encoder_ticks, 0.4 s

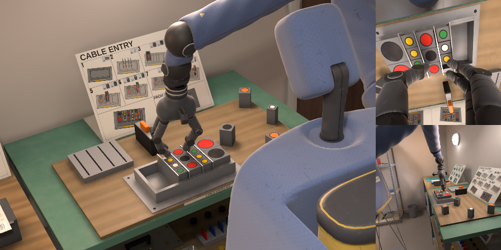R joints 120 17 -113 112 -64 17 105, 684 46 989, 8 6 -100, 19 98 7, 38, tips 0 -31 177, 15 29 178, -15 29 178. Torso joints 617. Camera -682 598 1972, 78 -34 -53, -44 -90 -7
3416,2246,760,3325,1323,2237,3248,38,0,-31,177,15,29,178,-15,29,178,617

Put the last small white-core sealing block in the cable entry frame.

3438,2341,708,3334,1330,2251,3060,38,0,-32,176,15,29,178,-15,29,178,617
